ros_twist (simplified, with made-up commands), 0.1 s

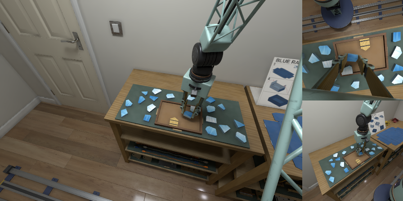R 559 143 87, 0 -1 -100, 31 95 -1, 45. Camera 57 230 674, 66 17 -73, 25 -97 0

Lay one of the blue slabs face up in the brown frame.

twist: {linear: {x: -0.054, y: 0.141, z: -0.014}, angular: {x: 0.00, y: 0.01, z: -1.26}}
gripper: {position: 0.039}
